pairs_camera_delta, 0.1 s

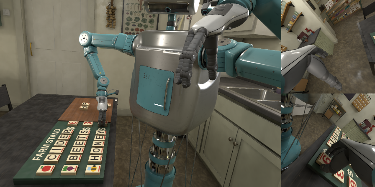R -209 156 992, -9 96 27, 10 27 -96, 36, tips 15 21 124, 22 71 125, 4 72 125. L 113 -33 348, -9 96 27, 73 -12 68, 96, tips 15 12 123, 21 -106 124, 4 -106 125. Base. Camera 1234, 9 -96 -27

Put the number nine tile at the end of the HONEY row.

R: position x=+0 y=+6 z=+2 rotation rx=+0.0 ry=+0.1 rz=+0.0 grip=-15 thumb thumb_x=+1 thumb_y=+5 thumb_z=+0 index index_x=-1 index_y=-4 index_z=-1 middle middle_x=+0 middle_y=-2 middle_z=+0 | L: position x=+0 y=+0 z=+0 | base forward=+0 left=+0 turn_left=+0.0
